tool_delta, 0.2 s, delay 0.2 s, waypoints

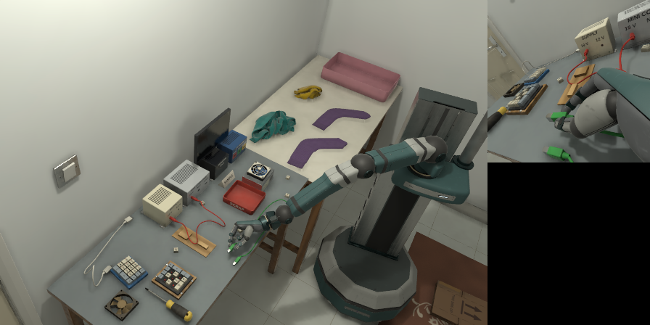R 98 1340 982, -46 37 -81, -86 4 51, 0, tips 15 36 124, 16 58 125, 7 44 65. Base. Camera 1388, 7 68 73, 99 -10 0

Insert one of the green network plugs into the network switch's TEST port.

R508499497500500500501t501510496i501490496m500501498 B500500499
